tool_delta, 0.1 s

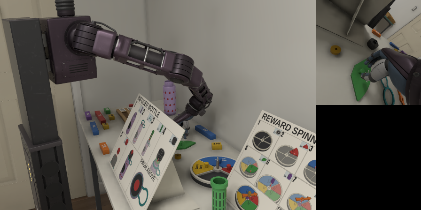R 68 547 1228, 0 100 0, -100 0 8, 24, tips 13 21 105, 20 58 105, 5 58 105, -8 34 55, -18 33 50. Base. Camera 596, -2 31 95, 100 5 0

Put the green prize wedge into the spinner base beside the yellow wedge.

R499500520501499500499i500499500m500499500r500500500l500500500 B500500500
